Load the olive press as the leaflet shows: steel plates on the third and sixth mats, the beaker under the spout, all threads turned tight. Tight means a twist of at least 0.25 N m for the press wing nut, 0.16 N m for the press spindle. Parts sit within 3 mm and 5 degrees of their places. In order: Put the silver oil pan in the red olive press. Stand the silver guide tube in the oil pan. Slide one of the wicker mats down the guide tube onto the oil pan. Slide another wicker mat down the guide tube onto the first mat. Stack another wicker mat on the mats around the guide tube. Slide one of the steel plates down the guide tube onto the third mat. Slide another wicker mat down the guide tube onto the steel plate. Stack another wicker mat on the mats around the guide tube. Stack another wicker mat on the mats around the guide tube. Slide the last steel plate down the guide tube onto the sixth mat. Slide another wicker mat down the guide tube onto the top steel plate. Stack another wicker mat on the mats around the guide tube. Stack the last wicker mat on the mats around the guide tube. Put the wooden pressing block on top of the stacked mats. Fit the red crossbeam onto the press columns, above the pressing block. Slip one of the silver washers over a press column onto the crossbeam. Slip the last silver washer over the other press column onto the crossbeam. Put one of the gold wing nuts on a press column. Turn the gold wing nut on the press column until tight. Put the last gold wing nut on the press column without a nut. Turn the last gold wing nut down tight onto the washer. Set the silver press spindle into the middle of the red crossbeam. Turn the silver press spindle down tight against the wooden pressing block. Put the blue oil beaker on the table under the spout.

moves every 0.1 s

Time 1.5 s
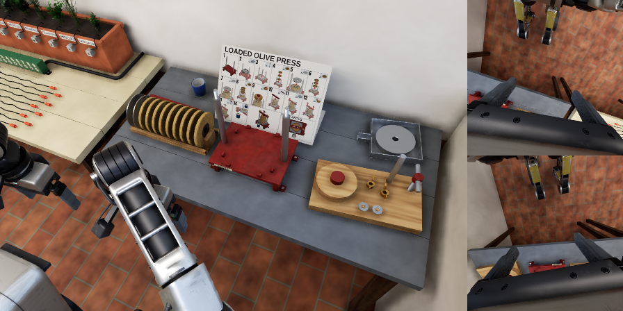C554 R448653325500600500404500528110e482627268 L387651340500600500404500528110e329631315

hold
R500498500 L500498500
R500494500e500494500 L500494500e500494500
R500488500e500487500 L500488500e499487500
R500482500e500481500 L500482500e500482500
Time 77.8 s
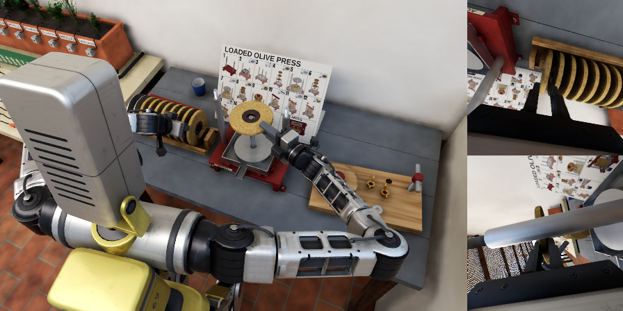C554 R507687417436500577500600500014e562664308 L440709441526576559409500541022e354655404

R500529500498500498500
R499534500497501496500
R500537500495501496500
R500539500495500496500
R500538500495500496500
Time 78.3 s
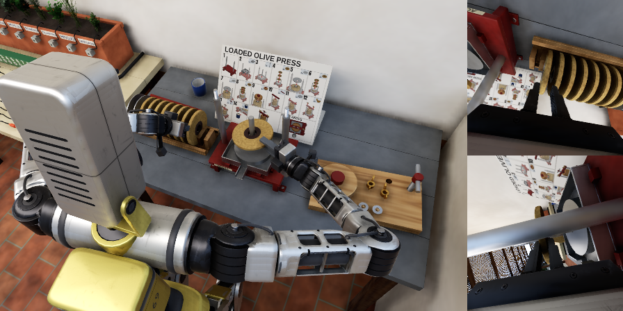C554 R507707417437511577507599492014e561670312 L440709441526576559409500541022e354655404

R499534501496500496500
R500528500496500496510
R500515500498500498504
hold
hold
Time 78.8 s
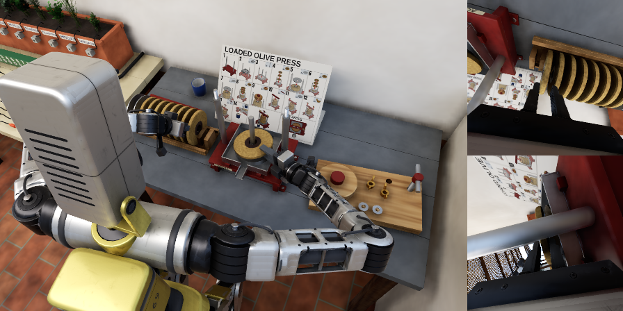C554 R507717417437517576511599488018e560673314 L440709441526576559409500541022e354655404

R500500500
hold
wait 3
R507498492
R514496484
R516495481
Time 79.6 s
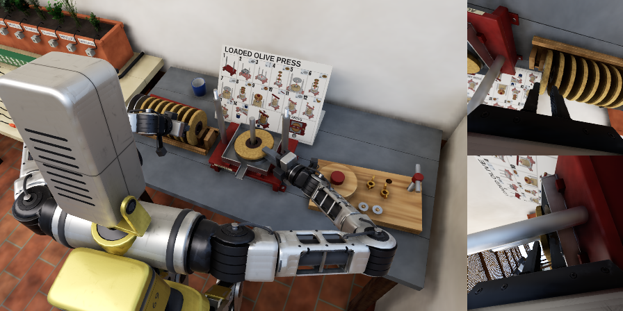C554 R509717415437517576511599488018e560671311 L439709441526576559409500541022e354655404

R514495483500499499500
R507491489500497495500
R499487495500494491500
R493482497499492488500
R492479498499492485540
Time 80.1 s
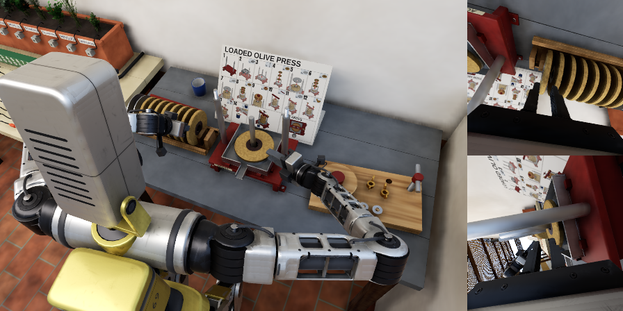C554 R512711408435523572522597488018e562663306 L440709441526576559409500541022e354655404

R491477498500492484540
R492477498500493484540
R492478498500493484540
R492478498500493483540
R492478498500494483515
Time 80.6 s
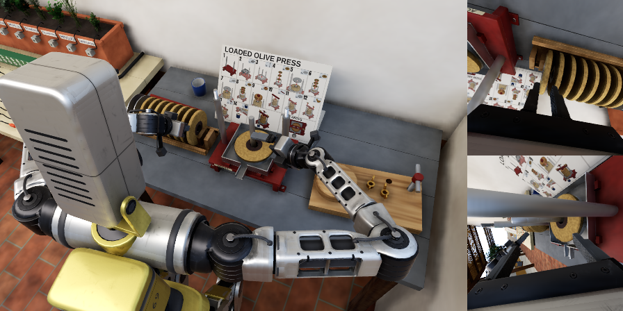C554 R507697407436546561554584493106e563655306 L440709441526576559409500541022e354655404

R492478499500494483500e500485506 Le500500501
R492478499501495483500
R492478499501495483500
R493479499501496483500
R493478499501496482500
